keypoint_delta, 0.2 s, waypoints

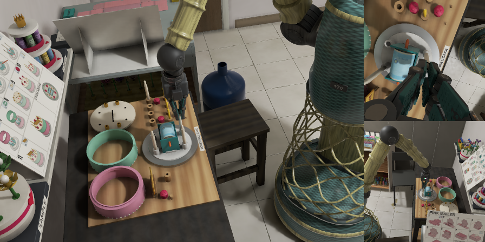R -116 953 1037, -1 100 0, 99 1 16, 6. Camera 1104, -8 69 72, 99 11 0

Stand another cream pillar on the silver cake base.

R499514500508500501496500499
